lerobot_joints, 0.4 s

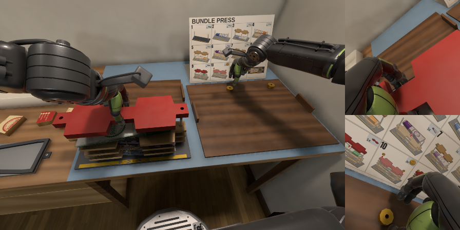R joints 105 54 -118 78 74 -50 51, 620 -400 74, 0 0 -100, 95 -30 0, 44, tips 15 16 124, 24 75 125, 6 76 125, -10 40 66, -21 40 59. L joints 130 34 -110 131 79 -71 95, 394 73 185, 0 -2 -100, -100 7 0, 40, tips 15 -16 124, 24 -70 125, 7 -71 125, -10 -43 56, -22 -42 51. Torso joints 308. Base. Head -10 49. Camera 99 -15 493, 64 -12 -76, -18 -98 0
{"right_j1.pos": 105.4, "right_j2.pos": 53.6, "right_j3.pos": -117.7, "right_j4.pos": 77.6, "right_j5.pos": 73.7, "right_j6.pos": -50.1, "right_j7.pos": 51.2, "right_grip.pos": 46, "right_thumb_x.pos": 15.3, "right_thumb_y.pos": 16.3, "right_thumb_z.pos": 124.3, "right_index_x.pos": 23.8, "right_index_y.pos": 75.5, "right_index_z.pos": 125.4, "right_middle_x.pos": 6.0, "right_middle_y.pos": 75.6, "right_middle_z.pos": 125.2, "right_ring_x.pos": -9.6, "right_ring_y.pos": 40.4, "right_ring_z.pos": 65.8, "right_little_x.pos": -20.9, "right_little_y.pos": 39.5, "right_little_z.pos": 59.1, "left_j1.pos": 129.9, "left_j2.pos": 34.1, "left_j3.pos": -110.1, "left_j4.pos": 130.9, "left_j5.pos": 78.7, "left_j6.pos": -71.3, "left_j7.pos": 95.5, "left_grip.pos": 42, "left_thumb_x.pos": 15.4, "left_thumb_y.pos": -15.7, "left_thumb_z.pos": 124.3, "left_index_x.pos": 23.9, "left_index_y.pos": -70.5, "left_index_z.pos": 125.4, "left_middle_x.pos": 6.9, "left_middle_y.pos": -70.7, "left_middle_z.pos": 125.1, "left_ring_x.pos": -10.3, "left_ring_y.pos": -43.1, "left_ring_z.pos": 56.0, "left_little_x.pos": -21.9, "left_little_y.pos": -41.6, "left_little_z.pos": 51.0, "t1.pos": 308.3, "forward.pos": 0.0, "left.pos": 0.0, "turn_left.pos": 0.0, "pan.pos": -10.3, "tilt.pos": 49.2}

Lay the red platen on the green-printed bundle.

{"right_j1.pos": 105.4, "right_j2.pos": 53.7, "right_j3.pos": -117.7, "right_j4.pos": 77.7, "right_j5.pos": 73.7, "right_j6.pos": -50.1, "right_j7.pos": 51.2, "right_grip.pos": 48, "right_thumb_x.pos": 15.3, "right_thumb_y.pos": 16.1, "right_thumb_z.pos": 124.5, "right_index_x.pos": 23.5, "right_index_y.pos": 77.7, "right_index_z.pos": 125.6, "right_middle_x.pos": 6.0, "right_middle_y.pos": 77.4, "right_middle_z.pos": 125.1, "right_ring_x.pos": -9.6, "right_ring_y.pos": 40.5, "right_ring_z.pos": 66.4, "right_little_x.pos": -21.1, "right_little_y.pos": 38.5, "right_little_z.pos": 60.0, "left_j1.pos": 128.9, "left_j2.pos": 34.5, "left_j3.pos": -110.5, "left_j4.pos": 131.6, "left_j5.pos": 77.2, "left_j6.pos": -70.8, "left_j7.pos": 96.3, "left_grip.pos": 26, "left_thumb_x.pos": 17.9, "left_thumb_y.pos": -49.0, "left_thumb_z.pos": 115.1, "left_index_x.pos": 21.6, "left_index_y.pos": -52.3, "left_index_z.pos": 120.3, "left_middle_x.pos": 6.0, "left_middle_y.pos": -54.5, "left_middle_z.pos": 119.2, "left_ring_x.pos": -10.7, "left_ring_y.pos": -42.7, "left_ring_z.pos": 55.4, "left_little_x.pos": -21.2, "left_little_y.pos": -40.8, "left_little_z.pos": 51.7, "t1.pos": 308.3, "forward.pos": 0.1, "left.pos": 0.0, "turn_left.pos": 0.0, "pan.pos": -10.2, "tilt.pos": 49.2}
